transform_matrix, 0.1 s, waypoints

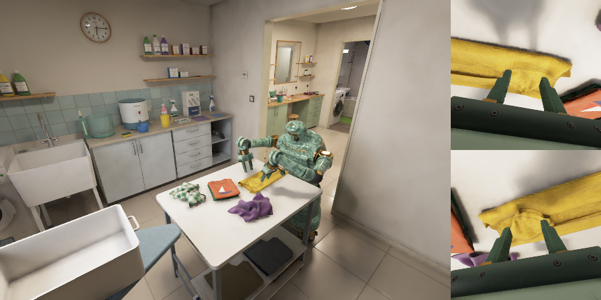R 672 -61 890, 0 37 -93, -100 -3 -1, 50. L 665 99 888, 1 -37 -93, 100 3 0, 49. Base. Camera 1607 931 1637, -54 -74 -40, -80 60 -2
right matrix: 0.030 -1.000 -0.002 0.672 -0.928 -0.028 0.371 -0.061 -0.371 -0.009 -0.929 0.890; gripper: 0.050
left matrix: -0.032 0.999 0.008 0.665 0.927 0.033 -0.374 0.099 -0.374 -0.004 -0.928 0.888; gripper: 0.049
base: 0.000 0.000 0.000

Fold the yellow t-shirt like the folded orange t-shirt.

right matrix: 0.034 -0.999 -0.006 0.728 -0.930 -0.034 0.367 -0.053 -0.367 -0.007 -0.930 0.860
left matrix: -0.028 1.000 0.003 0.723 0.928 0.027 -0.371 0.093 -0.371 -0.008 -0.929 0.858
